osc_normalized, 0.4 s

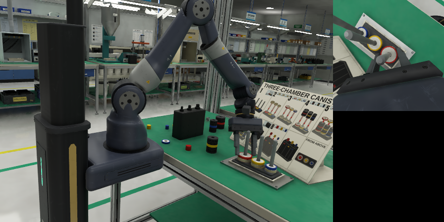R 373 -283 53, -27 -34 -90, -79 61 0, 48. Base. Camera -428 -757 413, 64 73 -25, 76 -64 7

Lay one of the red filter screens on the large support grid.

[-0.005, 0.001, -0.004, 0.000, 0.000, 0.000, -0.10, 0.000, 0.000, 0.000]
